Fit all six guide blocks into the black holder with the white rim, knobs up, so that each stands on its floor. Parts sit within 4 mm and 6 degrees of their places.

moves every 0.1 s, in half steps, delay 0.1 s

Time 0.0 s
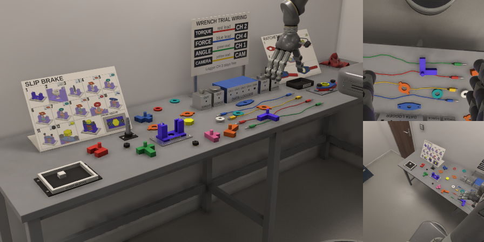C522 R616632719500600500421500439152t500408676i530590678m500590678r470590678e648491659

hold
Ri500503499r500503499
Ri500513494r500513494
Ri500520490r500520490
Ri500528482r500528482
Ri500522485r500522485
Ri500515489r500515489
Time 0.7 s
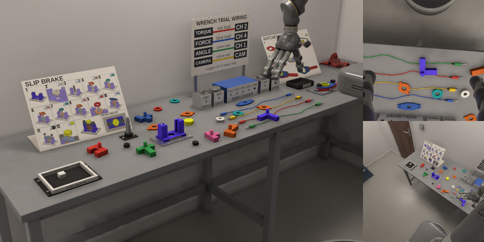C522 R616632719500600500421500439152t500408676i530609669m500590678r470609669e648491659

Ri500507494r500507494
hold
Rt500501500i500501499m500499500r500501499
R499504503t500509500m500491500
R496510506t500512500m500488500
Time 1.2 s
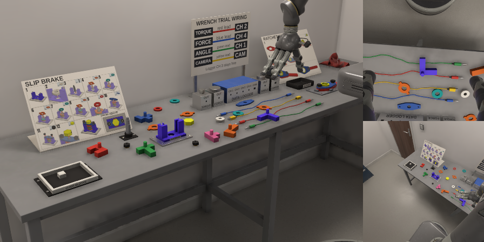C522 R616632719500600500421500439152t500407676i530621660m500590678r470621660e648491659

R493518509t500511500m500489500
R490524513t500509499m500490499
R487526516499502503500t500508499m500489499
R487530516t500507500m500489500
R490532517t500506500m500488500
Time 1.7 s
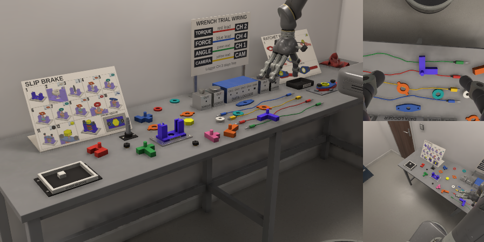C522 R613638722499600499420499439123t500424676i530623659m500570678r470623659e646494664

R487534516t500507500m500488500
R486534514t500508500m500488500
R489532515499500503500t500508500m500488500
R489532515t500509500m500488500
R489534515t500509500m500488500
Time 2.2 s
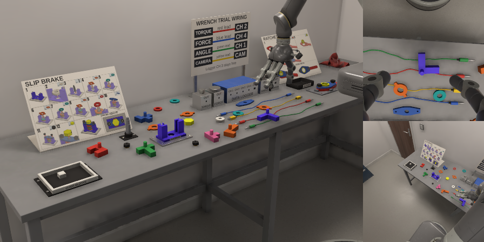C522 R610647726499600498420498440096t500433676i530623659m500553678r470623659e641501671

R488534514501502502500t500509500m500488500
R489534515t500510500m500488500
R491534515t500510500m500488500
R490534513t500510500m500488500
R490536513498500501500t500511500m500495500
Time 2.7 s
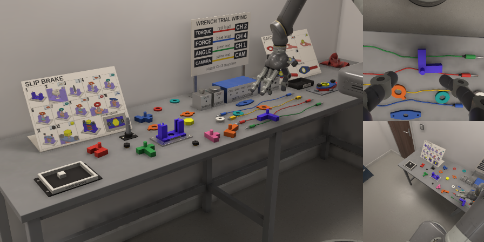C522 R607657730498600498420497440065t500446676i530623659m500535678r470623659e638508678

R490536513t500511500m500495500
R490534513501502502500t500512500m500497500
R490534513501502502500t500512499
R491534515t500513499m500498500
R489534515t500504499m500493499
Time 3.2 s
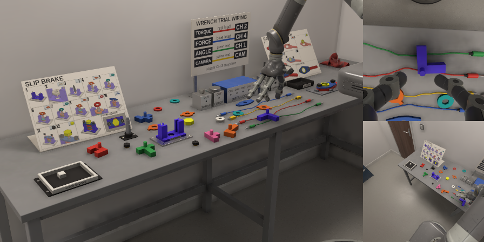C522 R604666734497600497419496441043t500462676i530623659m500528678r470623659e635517684

R488530514501500502500t500511497i500499501m500480493r500499501e488528514
R491526510t500502500i500502498m500499500r500502498e490524513
R493520509501500502500t500511498i500500499m500490497r500500499e494520511
R495514509t500501501i500503497m500512503r500503497
R498506505t500500501i500504496r500504496
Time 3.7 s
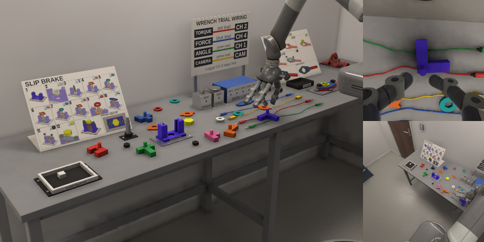C522 R602674737496600497419495441022t500472674i530620661m500518676r470620661e632524688

Ri500505496m500510503r500505496
R500500500i500505496r500505496
hold
Ri500501499m500499500r500501499
R500508500t500504501m500494500
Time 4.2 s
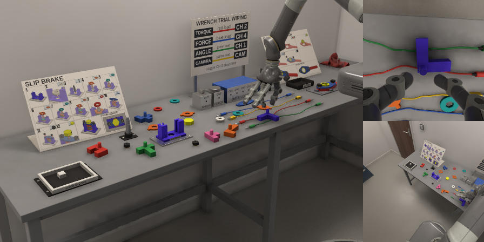C522 R601674738496600497419495441033t500471676i530624658m500528678r470624658e632525689

R501522497t500504500
R501532497t500505500m500494500
R499534498t500506500m500494500
R500528500i500502498m500494500r500502498
R500520500t500505500m500494500
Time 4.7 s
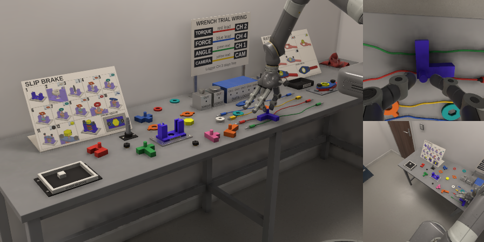C522 R601681737496600497419495441020t500476676i530623659m500520678r470623659e631529691

R500508500t500505500m500494500
Rt500505500m500494500
Rt500501500m500498500
R500502500t500503498i500501499m500494497r500501499
R500502500t500506497i500497502m500490495r500497502
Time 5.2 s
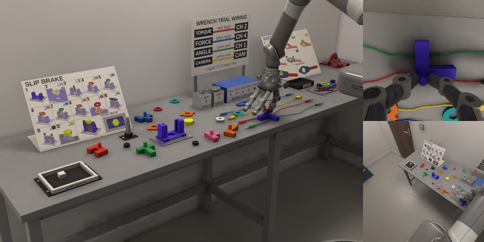C522 R601683737496600498419495441012t500480676i530622659m500515679r470622659e631531692

Ri500493506r500493506
R500494500i500492506r500492506
R500484500i500494505r500494505
R500468500i500495504r500495504
R500452500i500494504r500494504
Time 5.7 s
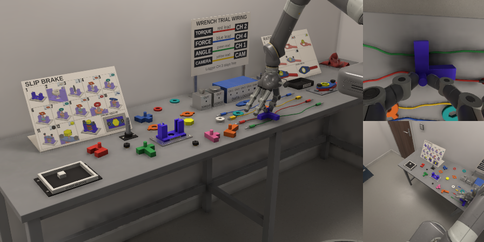C522 R601681737496600497419495441010t500481676i530612667m500514678r470612667e631530692

R500458500i500496503r500496503
hold
R500498500
hold
hold
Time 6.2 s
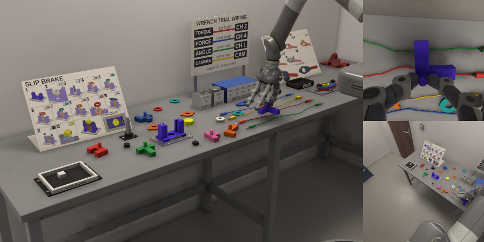C522 R601674737496600498419495441010t500481676i530607671m500514678r470607671e633525689

R501492493
R501482482
R502472464
R506466448
R506478441
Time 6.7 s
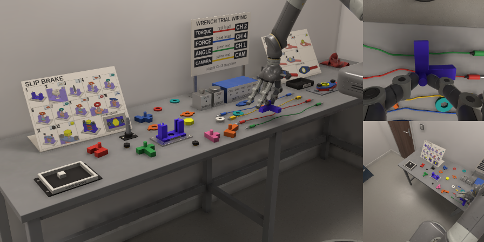C522 R602670732496600498419495441010t500481676i530607671m500514678r470607671e633520686

R506500441
R505518450497502499500
R503522466
R502516480e488506498
R501508493e492504497
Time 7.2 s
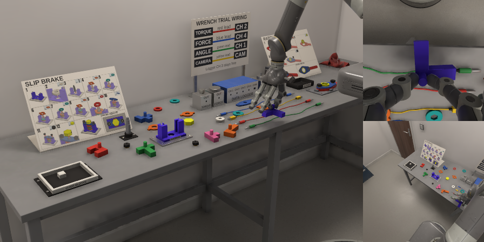C522 R603672719496600497419495442010t500481676i530607671m500514678r470607671e633516682

hold
hold
hold
B500500502
B500500508
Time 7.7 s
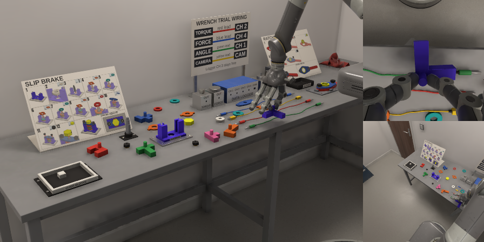C522 R603672719496600497419495442010t500481676i530607671m500514678r470607671e631516681

B500500516
B500500524
R497498499 B500500531
R497500499500498500500 B500500539
R499500498 B500500546
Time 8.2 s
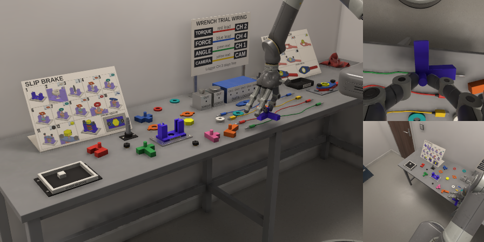C522 R594672711496600496424495435010t500481676i530607671m500514678r470607671e627516677

B500500552
B500500558
B500500563
R500500498 B500500568
B500500572
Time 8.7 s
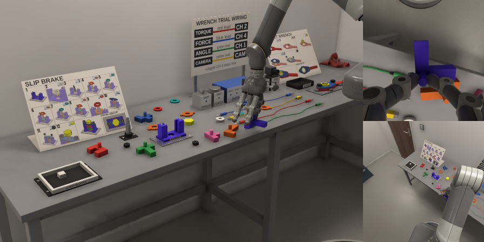C522 R574672688497600496440495420010t500481676i530607671m500514678r470607671e614516663

B500500576
R500498500 B500500579
B500500580
B500500581
R500500500 B500500583
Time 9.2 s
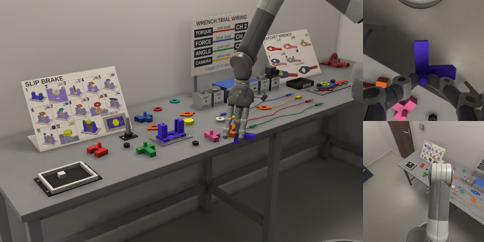C522 R556672650499600495467495406010t500481676i530607671m500514678r470607671e601516639

B500500583
B500500581
B500500579
B500500577
B500500574
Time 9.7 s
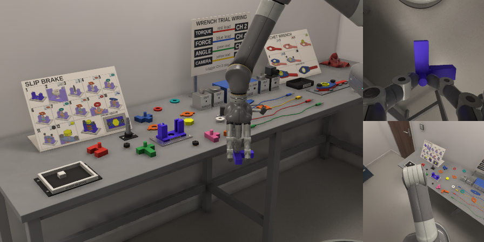C522 R549672608500600495497495400010t500481676i530607671m500514678r470607671e596516610

B500500570
B500500565
B500500560
B500500554
B500500548
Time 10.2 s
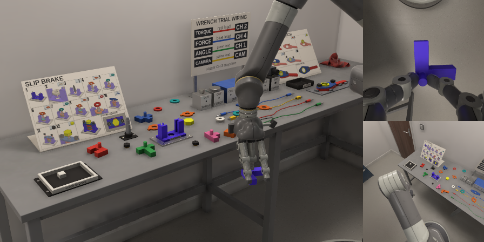C522 R553672572501600495522495403010t500481676i530607671m500514678r470607671e598516586

R500500503 B500500541
B500500534
B500500526
B500500519
R498498501 B500500511
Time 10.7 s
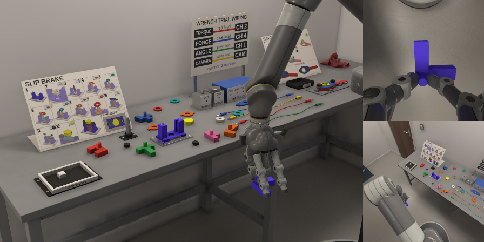C522 R559672555502600496535495406010t500481676i530607671m500514678r470607671e602516573

R500498503 B501500504
B505500497
B513500492
R497502500 B521500487
B529499482
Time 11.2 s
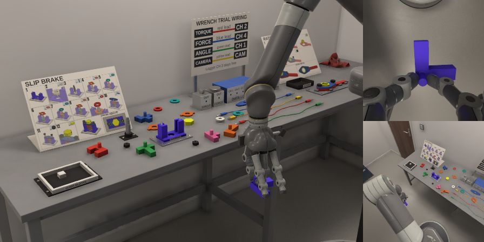C522 R556672554502600495535495406010t500481676i530607671m500514678r470607671e600516571

B537499477
B543499475
R497500500500502500500 B549499472
B555498467
B560498464
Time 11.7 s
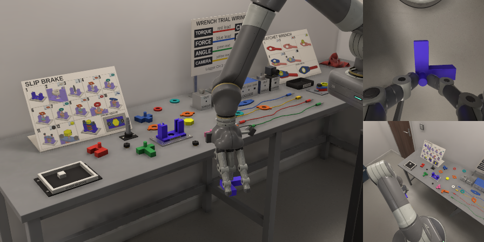C522 R530672559501600495525495403010t500481676i530607671m500514678r470607671e578516572

B564498463
B567498461
B569497459
B570497458
R500500503 B571497459
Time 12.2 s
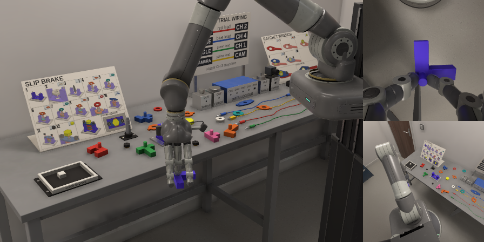C522 R490672572500600495510495401010t500481676i530607671m500514678r470607671e540516577

B570497460
B568497461
B565498463
B562498465
B557498465
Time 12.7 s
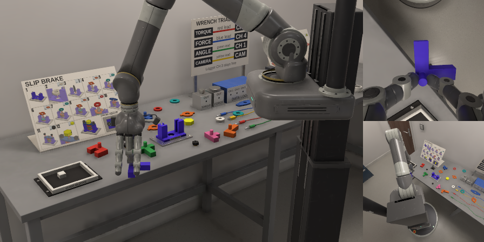C522 R451672591500600495495495400010t500481676i530607671m500514678r470607671e501516589

B552498468
B547498473
B540499478
R501498498 B532499483
R502498496 B525499486
